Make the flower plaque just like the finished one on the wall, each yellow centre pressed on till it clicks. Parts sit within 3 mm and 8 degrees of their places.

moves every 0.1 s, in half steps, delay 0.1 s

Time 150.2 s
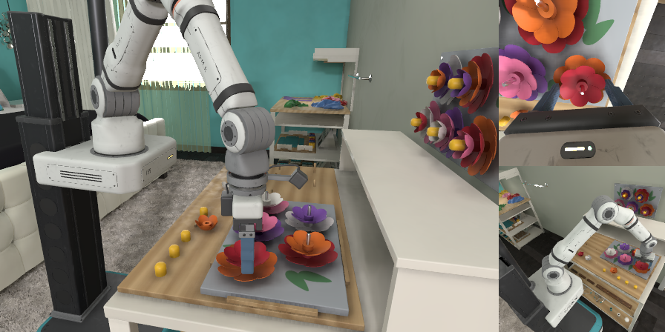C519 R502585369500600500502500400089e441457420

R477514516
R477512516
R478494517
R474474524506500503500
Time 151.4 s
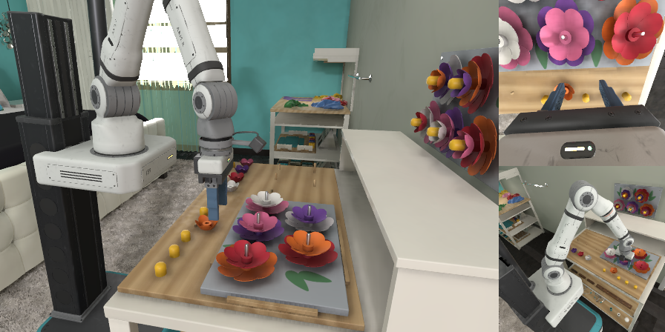C519 R484577400500600499485499401064e430439438

R457536562
R475538533
R490526510
R494510501
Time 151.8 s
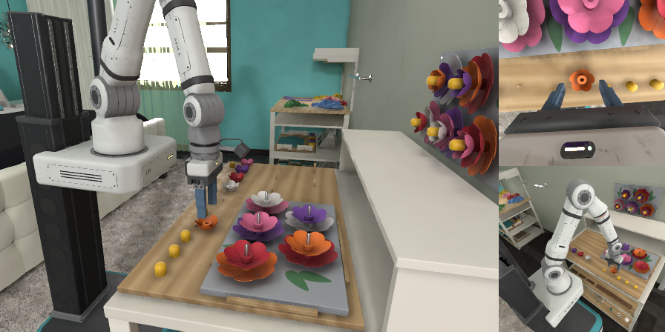C519 R477584412499600499482499402064e430438441

hold
hold
hold
hold
R497500495
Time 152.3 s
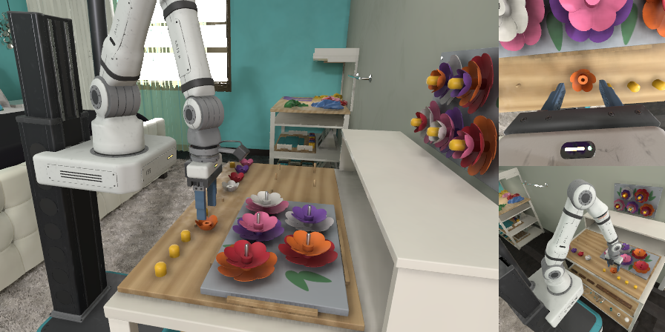C519 R477585412499600499482499402064e431439441

R496500493
hold
hold
hold
R495516496
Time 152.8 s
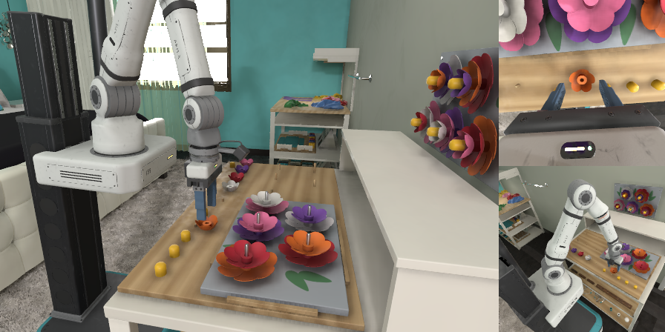C519 R477585411499600499482499402064e431439441

R495532496
R495540496
R496536498
R495522499
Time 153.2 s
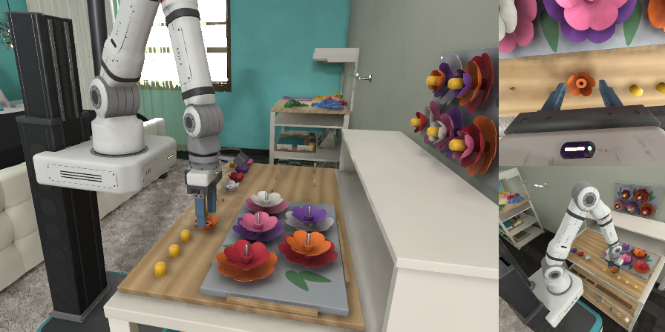C519 R477590411499600499482499402064e434442437

hold
hold
R497502499502500499482
R497502499
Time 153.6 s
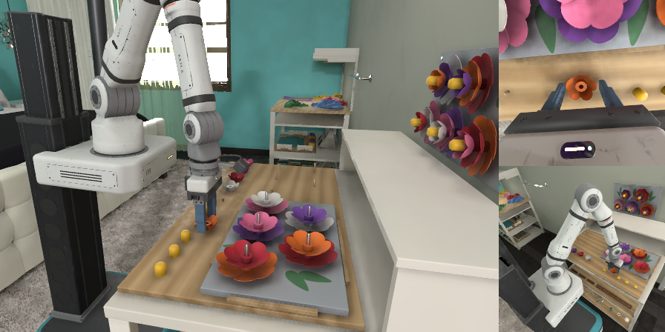C519 R477592411499600499482499402064e436444436

hold
hold
hold
hold
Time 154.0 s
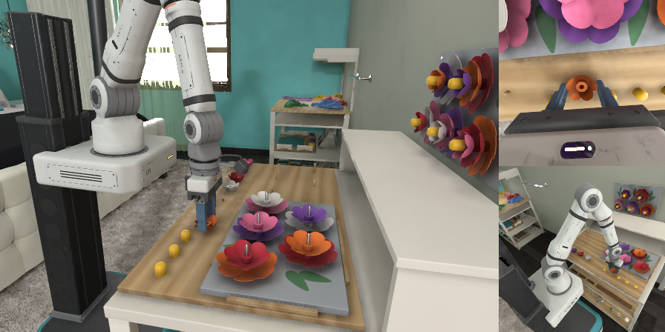C519 R477592411499600499482499402054e436444436

R496500498502500496492
hold
hold
hold
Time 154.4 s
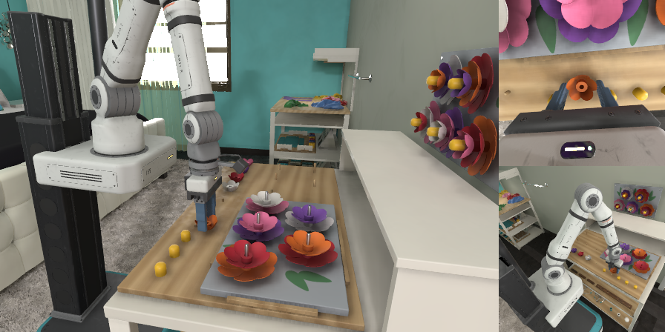C519 R477592411500600499481499402053e436443436

R496482498
R496456498
R495426499502500499500
R502412499
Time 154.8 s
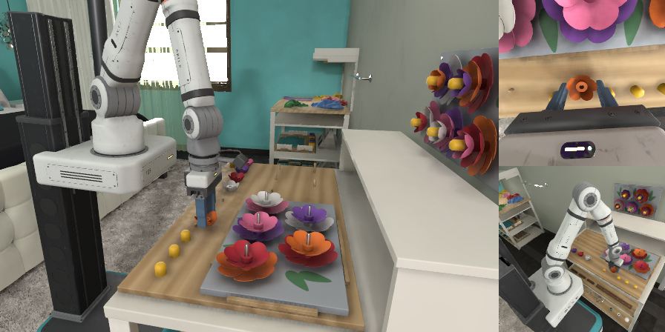C519 R477588411500600499481499402053e433441438

R536428495502504499500
R569458495503510501500
R589484498504512502500
R592498503504510502500
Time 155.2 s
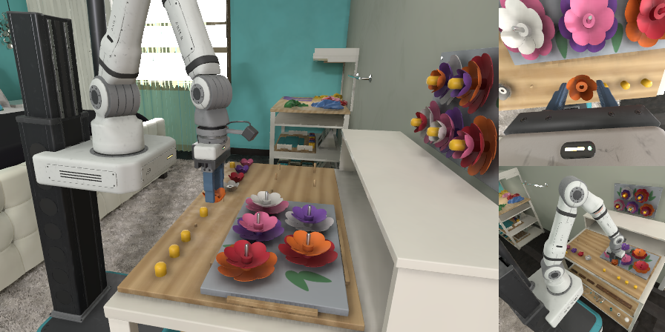C519 R484574411500600500478500403053e427435446

R589504507503510501500
R585510507504510502500
R581514509505512504500
R573518511504512507500
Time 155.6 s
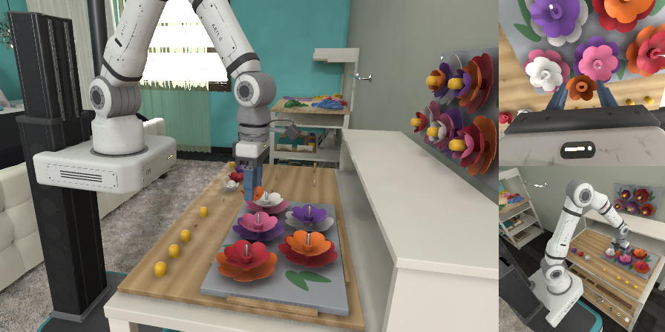C519 R507573411499600500470500405053e438441446

R565524516504512507500
R552532519505510509500
R527538519506506510500
R499540522
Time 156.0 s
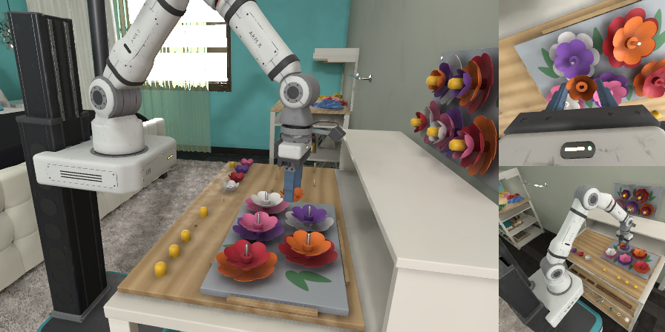C519 R529573410499600500462500408053e450450444

R469538522
hold
R442534524
hold
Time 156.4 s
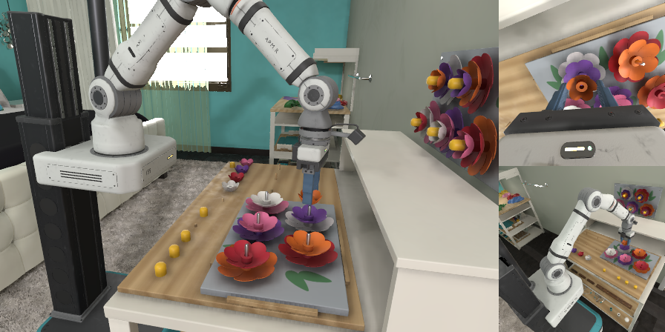C519 R537574410500600500461500408053e454453444

hold
R439538526
R439544526
R440548525
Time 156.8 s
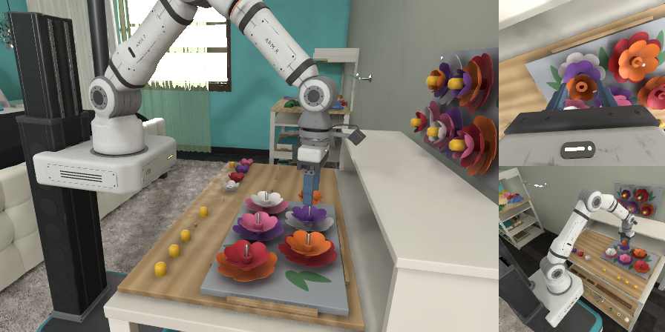C519 R537575410500600500461500408053e455454444

R439550526
R439556526
R439560526
R439558526
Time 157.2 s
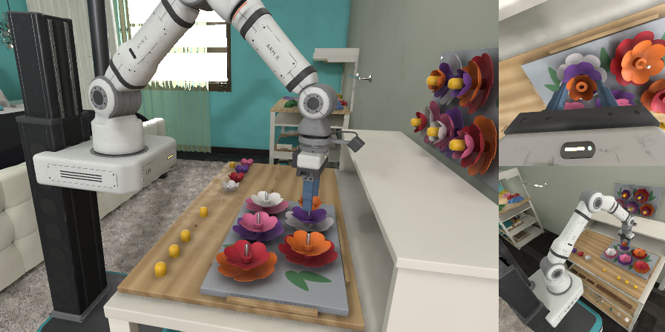C519 R537579410500600500461500408053e456455443

R437554527
hold
hold
hold
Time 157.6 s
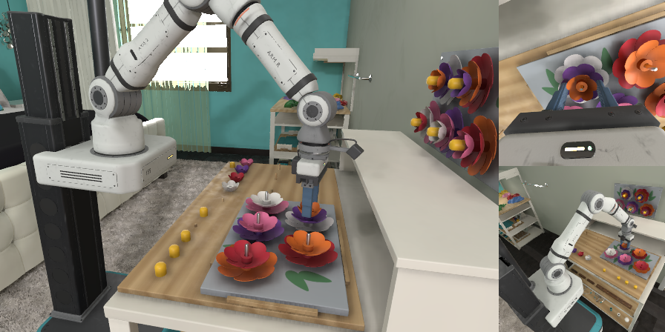C519 R537582410500600500461500408053e458457442

hold
hold
R438536529
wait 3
R437536527508500514510
R437536527508500514508
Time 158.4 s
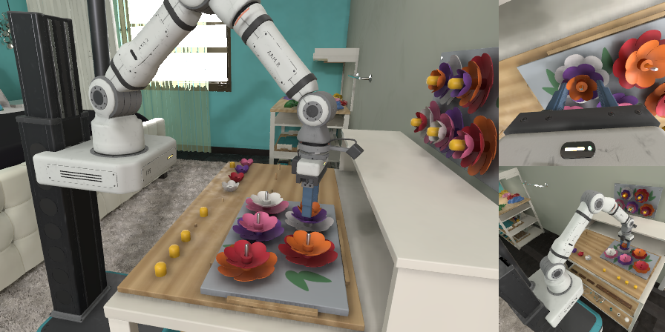C519 R537582410500600500461500408053e458457443

hold
hold
R439522526
R439502526
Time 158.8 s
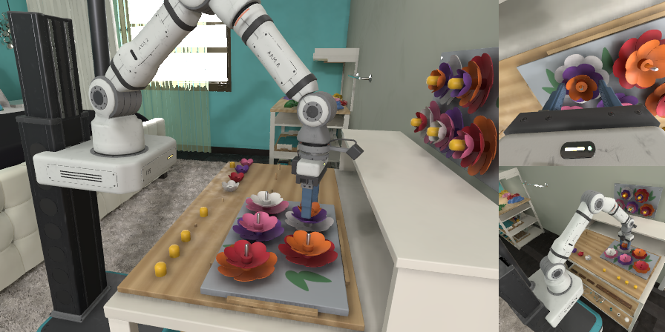C519 R537582410500600500461500408061e458457443

R429488541
R409488566507500512500
R396494587506496510503
R387504597505490509500
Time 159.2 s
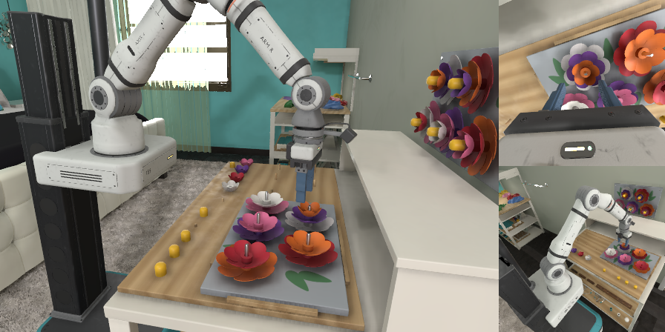C519 R533573416501600500462500408061e453451446

R387512597503488510500
R389514596503490510500
R393514596505492509500
R396512592504492507500
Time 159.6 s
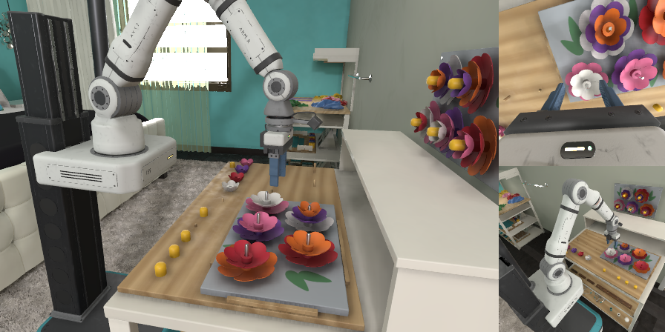C519 R518572433501600499469500405064e443441456

R399512590503490505500
R404510590501488506500
R407512588501486506500
R409516587502488503500
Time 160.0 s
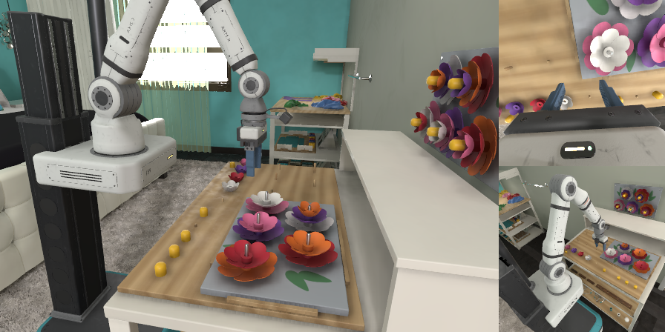C519 R503572451501600499476499403064e434434464

R414526584502492503500
R422540577
R437552559500498504500
R459554533
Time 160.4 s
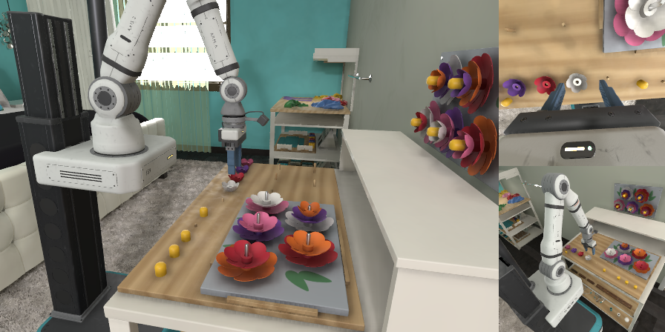C519 R489578467500600500481500402064e431432471

R476542514
hold
R488506502
hold
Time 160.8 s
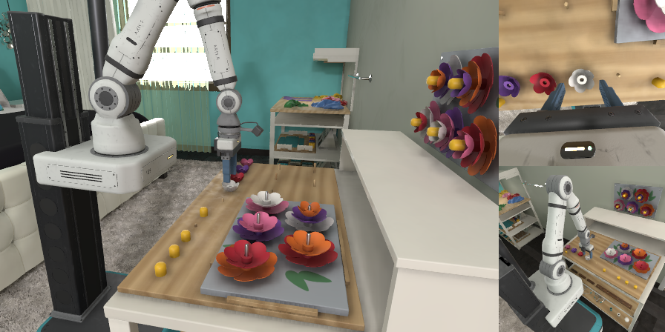C519 R486585470500600500482500402064e438436473

hold
hold
R489516501
R491532501
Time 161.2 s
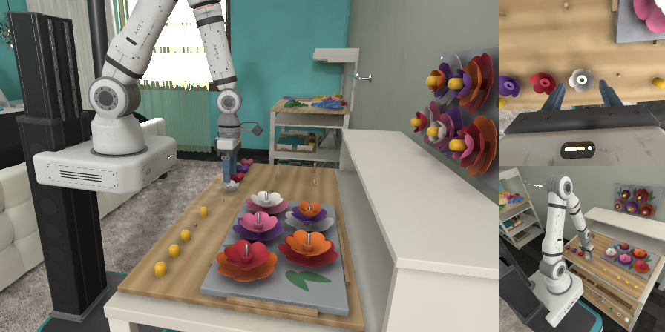C519 R486585470500600500482500402064e438436473

R491540501
R491536501500500500500
R488522500
R489510501
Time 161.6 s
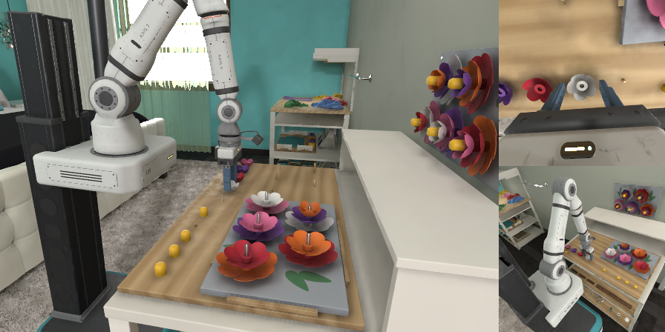C519 R486592470500600500482500402064e445440473

hold
R489502501498500501482
hold
hold
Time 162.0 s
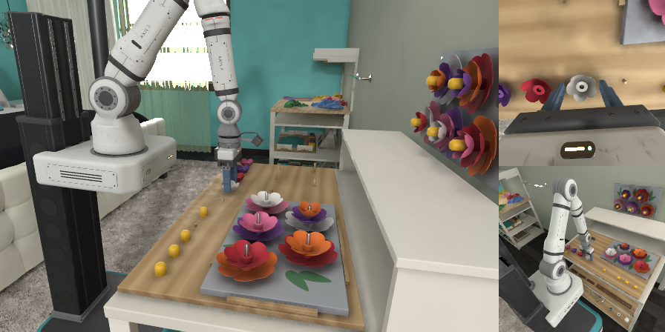C519 R486592470500600500482500402064e446441473

hold
hold
hold
R489502501501500502492
hold
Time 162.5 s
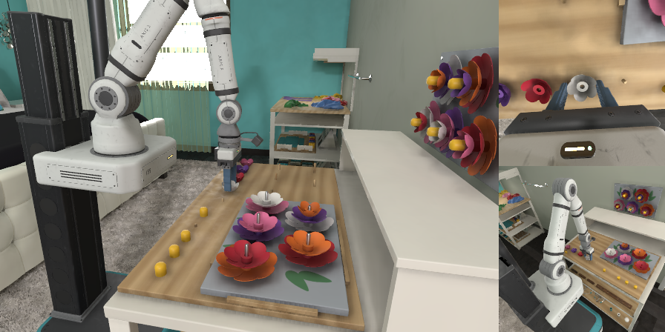C519 R486592470500600500482500402053e446441473

hold
R489504501498500501500
hold
hold
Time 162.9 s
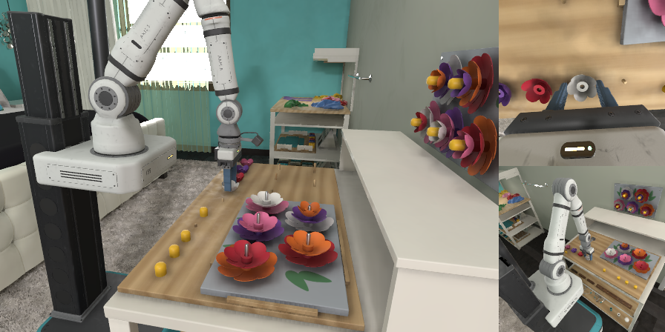C519 R487592470500600500482500402053e446441473

R489480501
R489454501
R487424501
R488410495499502503500
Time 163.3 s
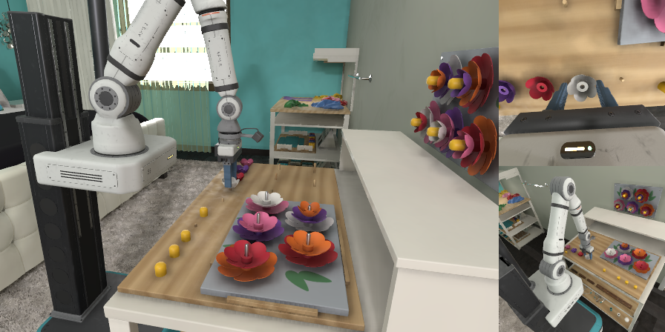C519 R487588470500600500482500402053e441437473

R495430464499512503500
R504462426500522504500
R513488402502524503500
R517498396501524502500
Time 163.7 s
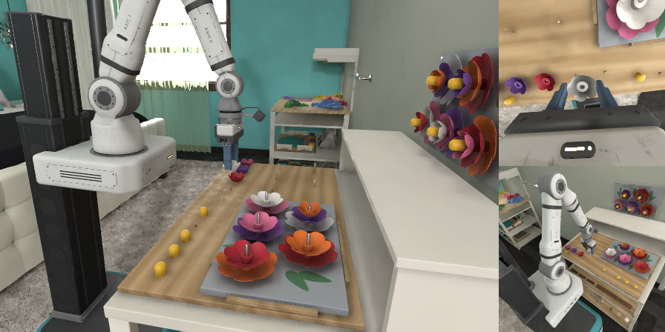C519 R489573462500600500474500403053e427431470

R516502394499522503500
R516504394499522503500
R516506394499524503500
R514508395502526503500
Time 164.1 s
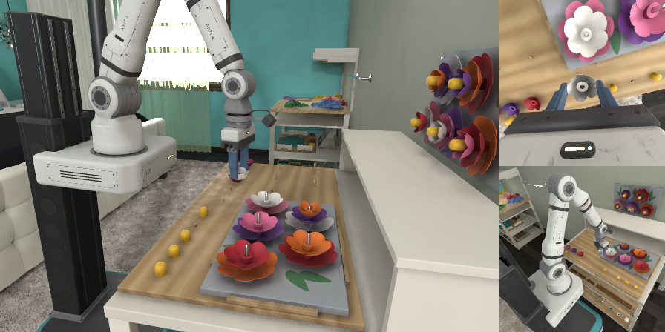C519 R495572440500600500458500409053e430433460

R513510398502530503500
R512510401502532503500
R511512406501528502500
R506514414502520503500
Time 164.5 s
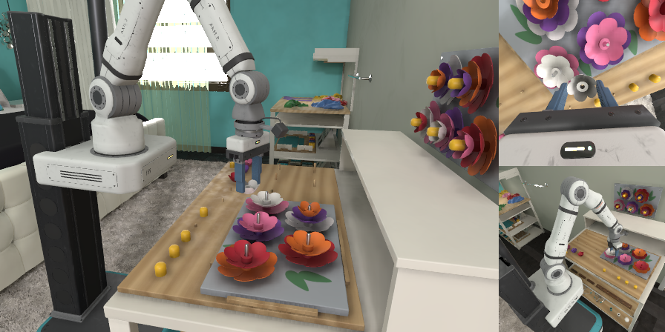C519 R502572417499600501440500420053e435438449

R500520436502510503500
R493522460
R487518485
hold
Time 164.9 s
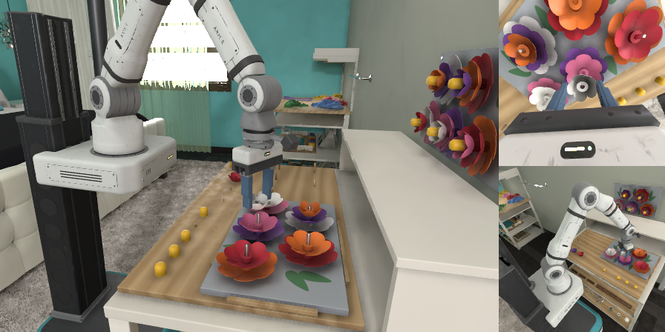C519 R507574401500600500433500426053e439443440

R476512511
hold
hold
hold
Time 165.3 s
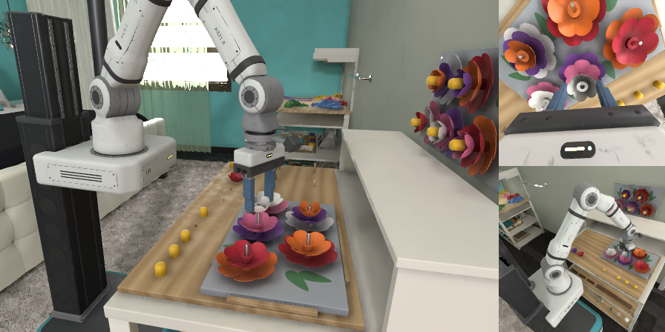C519 R508574400500600500433500426053e439444440

R475516512
R475522512
R475526512
R474528515
R474532515
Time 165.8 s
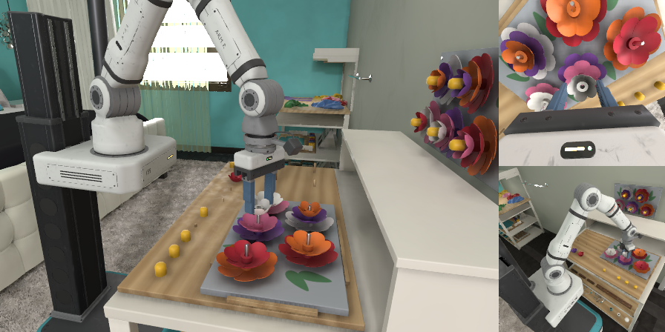C519 R508576400500600500433500426053e440445439

R475536512
R475536512
R475530512
R476522514
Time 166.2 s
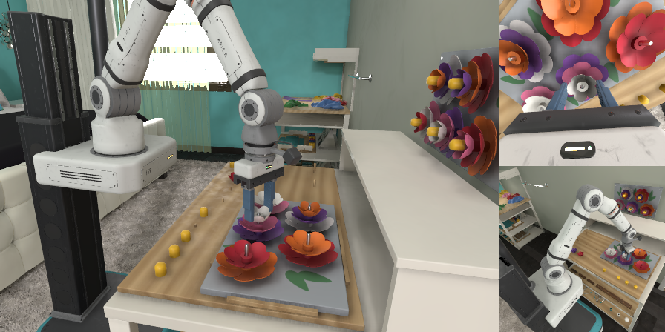C519 R507581400500600500433500426053e442447438

hold
hold
R475512512505500504510
R475512512505500504508
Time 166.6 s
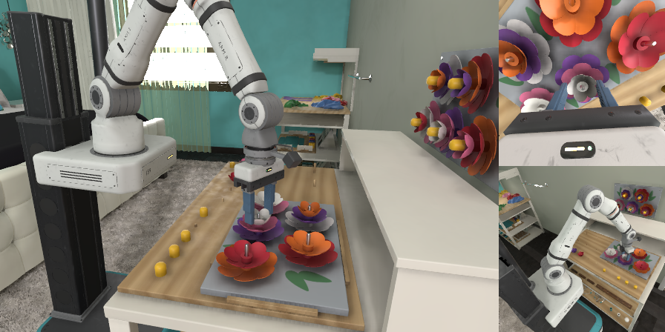C519 R508582400500600500433500426053e443447437

hold
hold
R474500515
R474478515
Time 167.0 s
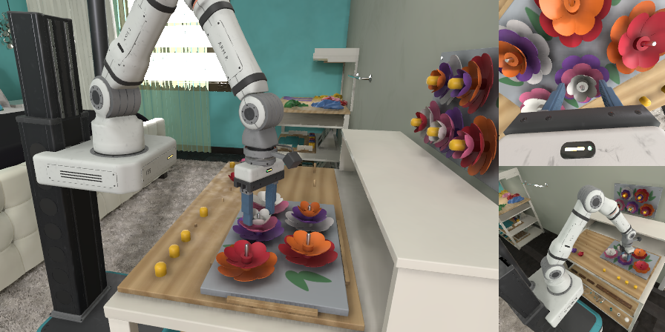C519 R508582400500600500433500426063e443448437

R471466533
R464468569505498504500
R459480602505490504503
R456492617505480504500
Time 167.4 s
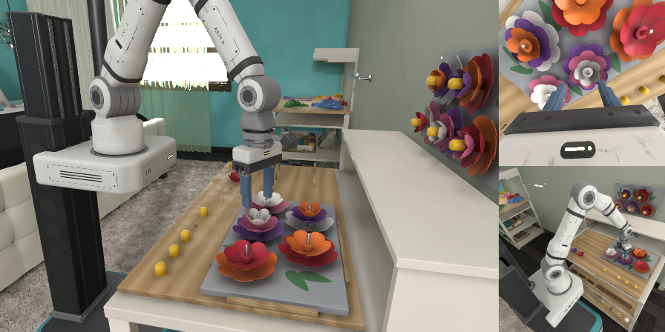C519 R506574408500600500434500425061e439442442

R456502620503474505500
R456506620502474503500
R456506620504478502500
R456506617505480504500
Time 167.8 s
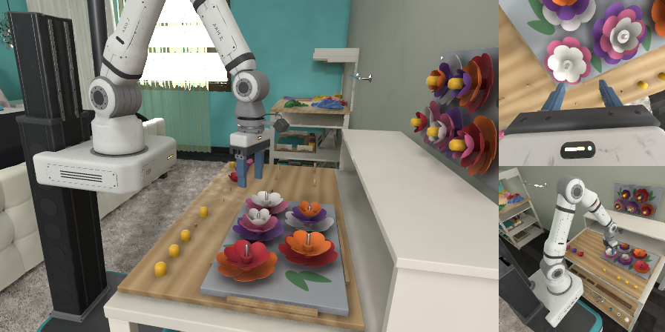C519 R502572431500600499448499415064e434436455

R458506616503480505500
R460506615502480503500
R459506613502478503500
R462506611502472503500
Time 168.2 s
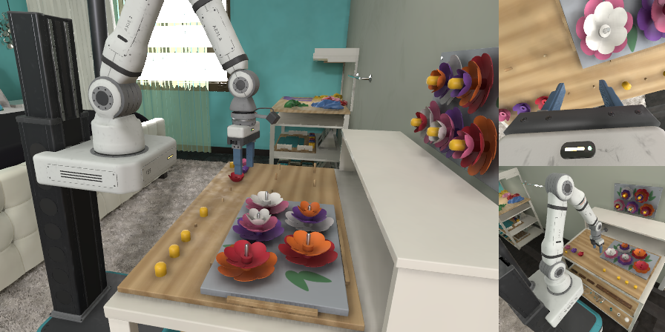C519 R497572455501600500461500408064e431432466

R467508607502470503500
R467512604499474503500
R470522600499482503500
R473538598
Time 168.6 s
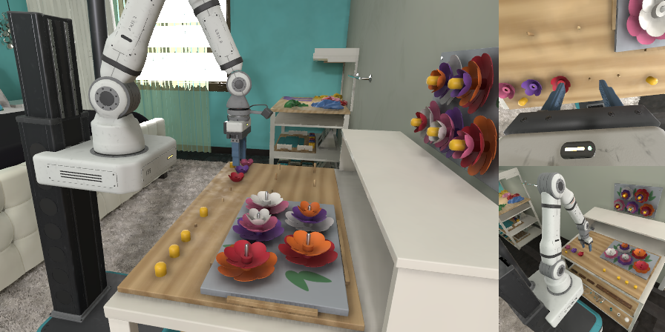C519 R493573477500600499480499402064e429431475

R478550579501498502500
R484556548
R491544521
R495524507
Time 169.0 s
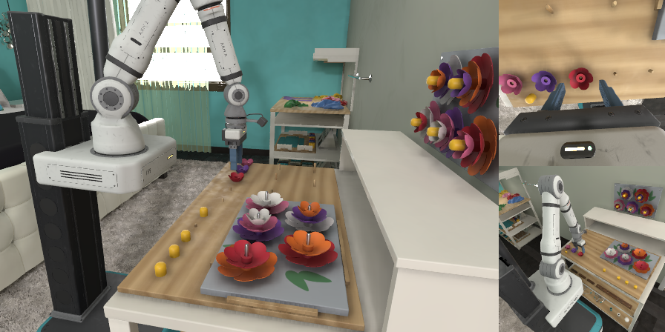C519 R490583490499600500482500402064e437435484

hold
hold
hold
hold
R494516501
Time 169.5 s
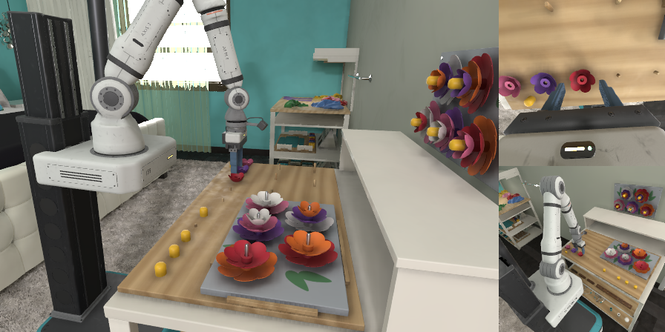C519 R490585491500600501482500402064e439437485

R494530501
R494538501
R494536501
R494522501
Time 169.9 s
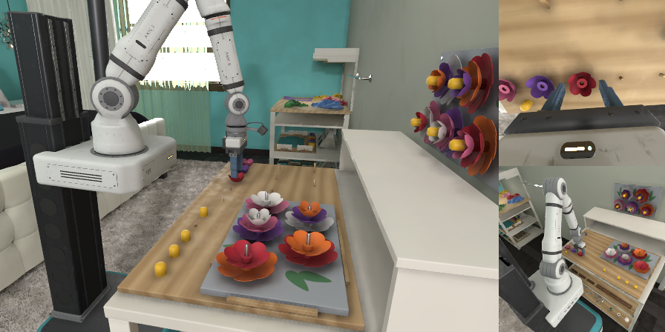C519 R490590490499600501482500402064e444440485

hold
R494502501
R494502501497500499482
hold
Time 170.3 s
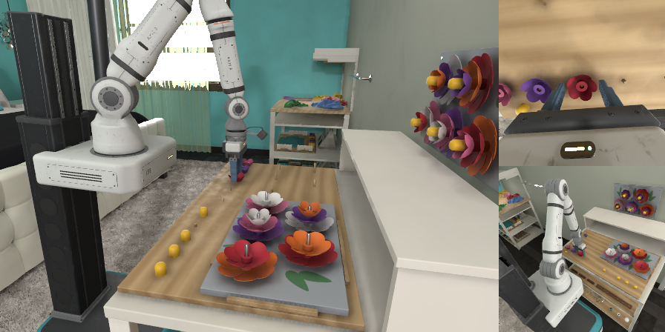C519 R490592490500600501482501402064e447442486

hold
hold
hold
hold
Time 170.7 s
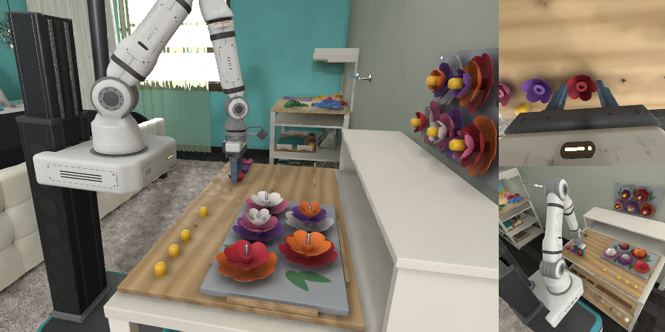C519 R490592490500600500482500402053e447442486

hold
R494502501498500501492
hold
hold
R494480501
